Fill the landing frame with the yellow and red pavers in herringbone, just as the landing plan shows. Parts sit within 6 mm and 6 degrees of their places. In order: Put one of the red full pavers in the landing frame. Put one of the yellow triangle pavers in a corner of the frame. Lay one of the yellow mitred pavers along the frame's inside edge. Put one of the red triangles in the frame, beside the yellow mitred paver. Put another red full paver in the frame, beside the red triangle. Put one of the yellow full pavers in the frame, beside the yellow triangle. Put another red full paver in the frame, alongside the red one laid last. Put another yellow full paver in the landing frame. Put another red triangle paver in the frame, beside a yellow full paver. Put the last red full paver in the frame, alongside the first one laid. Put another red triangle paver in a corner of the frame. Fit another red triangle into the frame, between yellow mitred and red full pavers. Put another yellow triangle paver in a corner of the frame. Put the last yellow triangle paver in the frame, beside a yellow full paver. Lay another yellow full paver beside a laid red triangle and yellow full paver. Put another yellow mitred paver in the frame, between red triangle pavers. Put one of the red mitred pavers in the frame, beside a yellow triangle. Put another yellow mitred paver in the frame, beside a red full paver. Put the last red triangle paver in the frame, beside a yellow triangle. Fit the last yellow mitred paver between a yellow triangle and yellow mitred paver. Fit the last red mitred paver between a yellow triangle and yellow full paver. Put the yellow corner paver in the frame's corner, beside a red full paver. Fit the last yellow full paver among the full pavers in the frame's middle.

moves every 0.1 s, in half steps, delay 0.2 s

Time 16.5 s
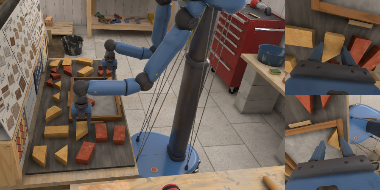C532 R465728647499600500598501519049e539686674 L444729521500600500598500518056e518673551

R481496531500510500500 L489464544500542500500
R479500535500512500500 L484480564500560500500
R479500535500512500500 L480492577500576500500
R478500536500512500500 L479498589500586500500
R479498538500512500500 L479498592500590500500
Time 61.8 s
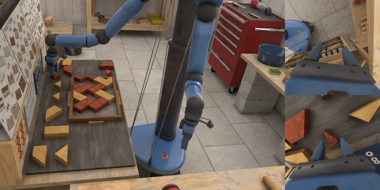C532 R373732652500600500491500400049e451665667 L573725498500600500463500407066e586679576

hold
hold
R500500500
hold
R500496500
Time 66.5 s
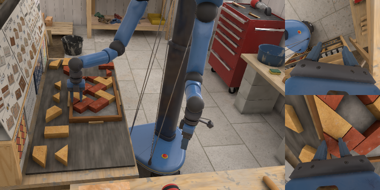C532 R426730577499600500598501520039e476670639 L573725498500600500463500407066e586679576

hold
R500492500
R500480500
R488476507
R464486516
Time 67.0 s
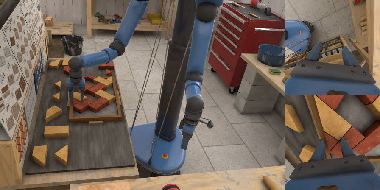C532 R426728577499600500598501520049e476670639 L573725498500600500463500407066e586679576

R434496530
R407500541
R395502545499502498500
R400506544
R419510537
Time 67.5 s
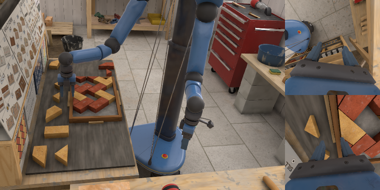C532 R409726584500600500598500520049e469667639 L573725498500600500463500407066e586679576

R445512524
R470510514
R489504506
hold
R500498500500500500500
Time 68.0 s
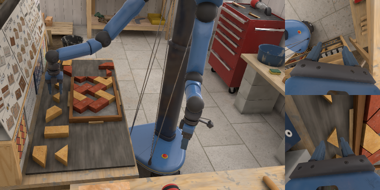C532 R392729591500600500598500519049e455657639 L573725498500600500463500407066e586679576

hold
hold
R500516500
R502530499
R502528499
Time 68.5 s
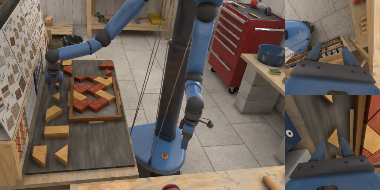C532 R392729591500600500598500519049e455657639 L573725498500600500463500407066e586679576

R500520500500500500472
hold
R500502500
R500500500
hold
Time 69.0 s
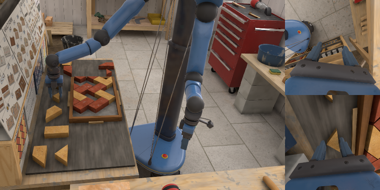C532 R392735591500600500598500519039e454655637 L573725498500600500463500407066e586679576

hold
R500496500
R500478500
R500458500
R506448498
R517448496
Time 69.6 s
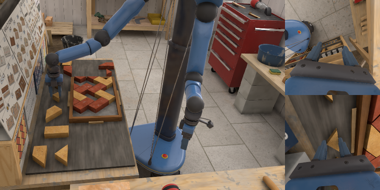C532 R392732591500600500598500519038e454656638 L573725498500600500463500407066e586679576

R537456491
R556466483
R581482476
R600494471
R613500468
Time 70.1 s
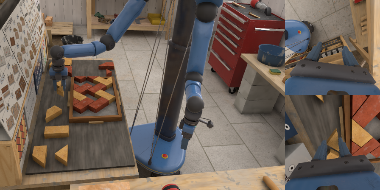C532 R402720588500600500598500519038e462663640 L573725498500600500463500407066e586679576

R619500466
R621500465
R621500465
R621502465
R621502465
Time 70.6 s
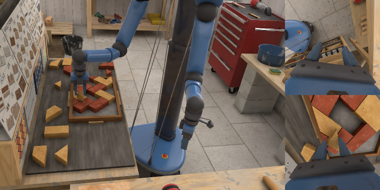C532 R434720579500600500598500519038e480673642 L573725498500600500463500407066e586679576

R621500465
R617500467
R607500470
R591500473
R568504479
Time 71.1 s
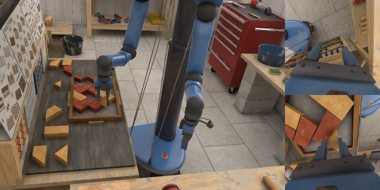C532 R467720570500600500598500519038e494677643 L573725498500600500463500407066e586679576

R543510486
R521508494
hold
hold
hold
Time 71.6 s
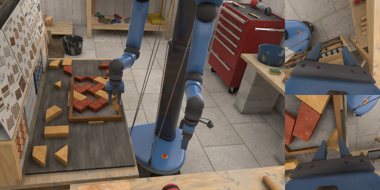C532 R481722566500600500598500519038e499678642 L573725498500600500463500407066e586679576

hold
R500502500
R499510498
R500524500
R500536500
R503538500
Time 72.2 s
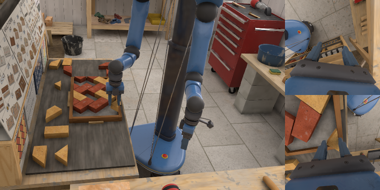C532 R480723566500600500598500519038e499678642 L573725498500600500463500407066e586679576

R506530501
R503518500
R501508502498500501511
hold
R500502500500500500500
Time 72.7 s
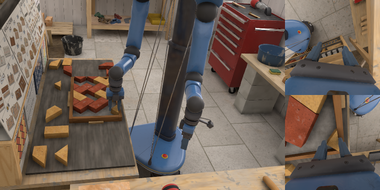C532 R481731566500600500598500519038e500678643 L573725498500600500463500407066e586679576

hold
R500496500
R500484500
R497474503
R478472515
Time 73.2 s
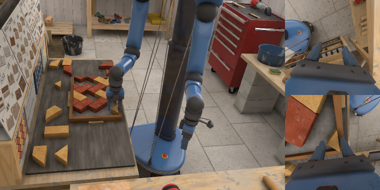C532 R481731566500600500598500519049e500678644 L573725498500600500463500407066e586679576

R454478532
R425488547
R404498559
R393502568
R388500572
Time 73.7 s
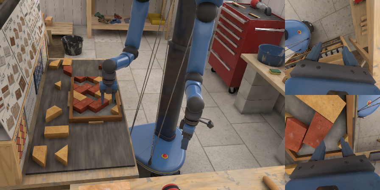C532 R468726574500600499598500519049e497679647 L573725498500600500463500407066e586679576

R387500573
R387500573
R384498573
R384500573
R384500573
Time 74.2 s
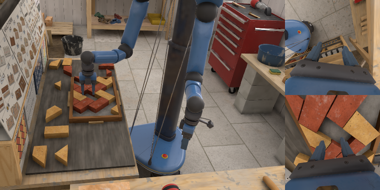C532 R437726594501600499598500519049e489680654 L573725498500600500463500407066e586679576

R384500573
R384498573
R385498571
R396504565
R411508556
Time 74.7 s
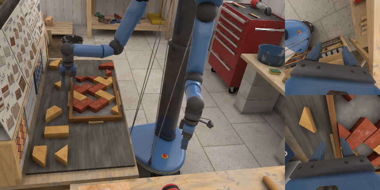C532 R404726614501600499598499519049e474676656 L573725498500600500463500407066e586679576

R434510540
R459512525
R480508511
R494500502
hold
